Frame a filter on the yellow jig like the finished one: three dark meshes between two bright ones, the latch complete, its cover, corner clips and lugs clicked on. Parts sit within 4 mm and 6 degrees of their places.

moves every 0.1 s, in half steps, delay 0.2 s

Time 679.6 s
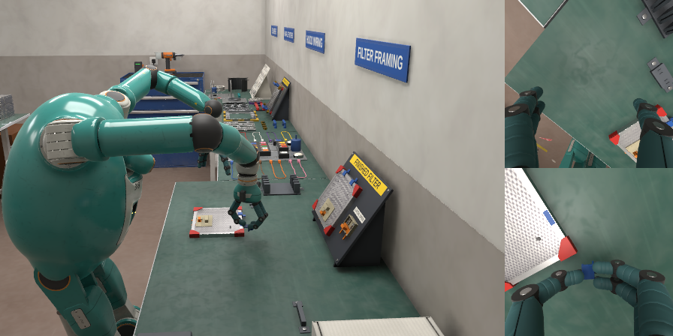C517 R493656595499600500595501468011t500485630i512513631m488513631e469565530 L461639698500600501575500434126t500575645i512426646m488426647e397555725

R484500550500462500500
R488500534501474498500
R495500518501486498500
R499500506
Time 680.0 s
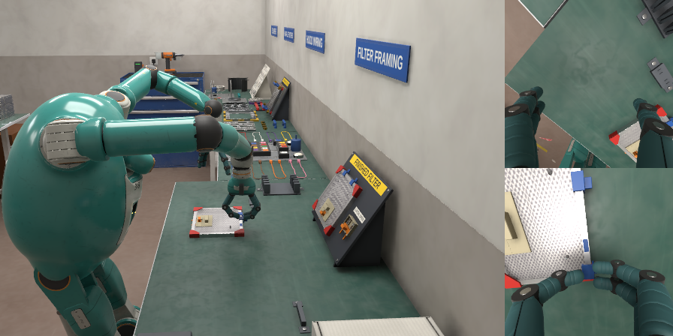C517 R489655609499600500600501502011t500485630i512513631m488513631e468568542 L461639698500600501575500434126t500575645i512426646m488426647e397555725

hold
hold
R502508508
R504514518
R504522523
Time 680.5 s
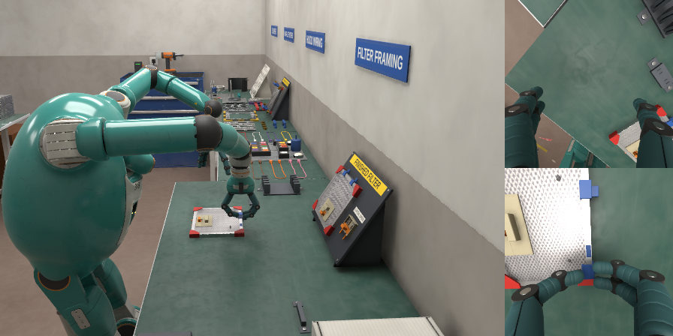C517 R488655610500600500600500506011t500485630i512513631m488513631e468568544 L461639698500600501575500434126t500575645i512426646m488426647e397555725

R505526521
R502528513
R500522504
R496512500500500500500
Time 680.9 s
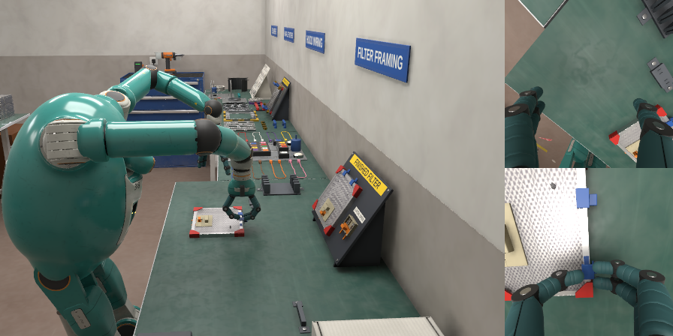C517 R489660614499600500600501506011t500485630i512513631m488513631e466573549 L461639698500600501575500434126t500575645i512426646m488426647e397555725

R494506499
R496504500
R498506499
hold
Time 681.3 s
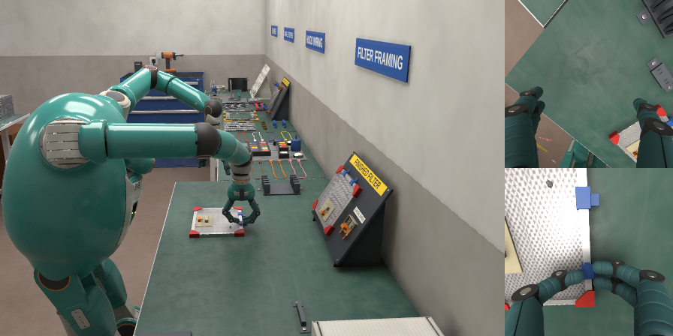C517 R488663615499600500600501506011t500485630i512513631m488513631e466575550 L461639698500600501575500434126t500575645i512426646m488426647e397555725

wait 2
Rt500504498i500497498m500497498
R500502500t500499500i500499500m500499500
Rt500498500i500502500m500502500
Rt500497500i500503500m500503500
